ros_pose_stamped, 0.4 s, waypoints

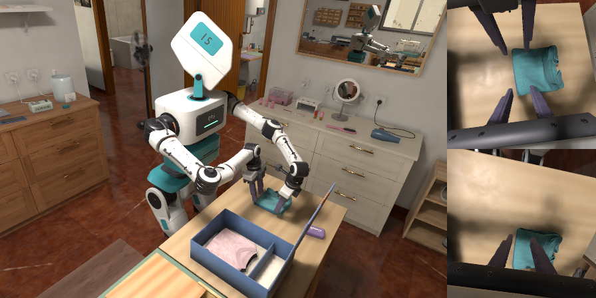R 404 57 59, 18 13 -97, 1 99 13, 46. L 521 55 61, -23 13 -96, 1 99 13, 44. Base. Camera 839 -940 924, -47 73 -50, 82 58 6
right_pose: {position: {x: 0.4042, y: 0.0574, z: 0.0595}, orientation: {x: 0.013, y: 0.993, z: 0.067, w: 0.092}}
right_gripper: {position: 0.0461}
left_pose: {position: {x: 0.5208, y: 0.0554, z: 0.0605}, orientation: {x: 0.001, y: -0.991, z: -0.066, w: 0.115}}
left_gripper: {position: 0.0439}
base: {forward: 0.0000, left: 0.0000, turn_left: 0.000}

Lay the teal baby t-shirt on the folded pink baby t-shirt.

right_pose: {position: {x: 0.4043, y: 0.0564, z: 0.0263}, orientation: {x: 0.013, y: 0.994, z: 0.069, w: 0.089}}
right_gripper: {position: 0.0430}
left_pose: {position: {x: 0.5209, y: 0.0545, z: 0.0260}, orientation: {x: -0.001, y: -0.991, z: -0.069, w: 0.118}}
base: {forward: -0.0002, left: 0.0000, turn_left: 0.000}
